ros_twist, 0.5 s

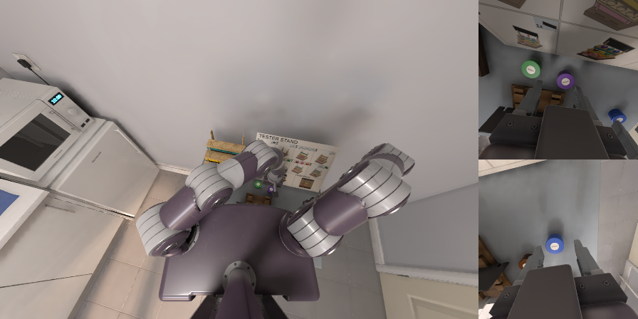R 191 -359 55, 1 0 -100, -23 -97 -1, 62. L 326 -173 69, 0 1 -100, -23 -97 -1, 62. Base. Head 0 60. Camera 9 -4 926, 50 0 -87, 0 -100 0

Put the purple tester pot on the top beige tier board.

right_twist: {linear: {x: 0.000, y: 0.001, z: -0.001}, angular: {x: -0.01, y: 0.00, z: -0.02}}
right_gripper: {position: 0.062}
left_twist: {linear: {x: -0.003, y: -0.034, z: -0.025}, angular: {x: 0.00, y: -0.01, z: 0.00}}
left_gripper: {position: 0.062}
cmd_vel: {linear: {x: 0.000, y: 0.000}, angular: {z: 0.000}}
head: {pan: 0.00, tilt: 0.00}
